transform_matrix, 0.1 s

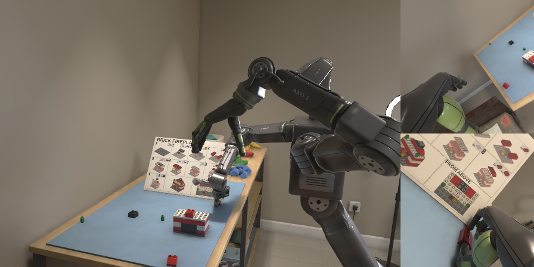R 424 -234 814, 3 -26 -96, 11 -96 27, 17, tips 17 24 106, 17 68 107, 6 43 69, -10 40 61, -21 40 55. L 276 403 1228, 0 0 -100, -100 0 0, 96, tips 15 12 123, 21 -106 124, 4 -106 125, -13 -107 122, -28 -104 102. Base. Camera 98 1179 1410, 28 -94 -18, -96 -29 3
right matrix: 0.993 0.112 0.034 0.424 0.117 -0.958 -0.263 -0.234 0.003 0.265 -0.964 0.814; gripper: 0.017; thumb: 0.017 0.024 0.106; index: 0.017 0.068 0.107; middle: 0.006 0.043 0.069; ring: -0.010 0.040 0.061; little: -0.021 0.040 0.055
left matrix: 0.000 -1.000 0.000 0.276 -1.000 0.000 -0.002 0.403 0.002 0.000 -1.000 1.228; gripper: 0.096; thumb: 0.015 0.012 0.123; index: 0.021 -0.106 0.124; middle: 0.004 -0.106 0.125; ring: -0.013 -0.107 0.122; little: -0.028 -0.104 0.102
base: 0.000 0.000 0.000

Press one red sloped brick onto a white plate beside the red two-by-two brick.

right matrix: 0.993 0.112 0.034 0.427 0.117 -0.958 -0.263 -0.231 0.003 0.265 -0.964 0.815; gripper: 0.002; thumb: 0.018 0.027 0.105; index: 0.018 0.063 0.106; middle: 0.006 0.043 0.066; ring: -0.010 0.040 0.058; little: -0.021 0.040 0.053
left matrix: 0.000 -1.000 -0.001 0.277 -1.000 0.000 -0.002 0.403 0.002 0.001 -1.000 1.228
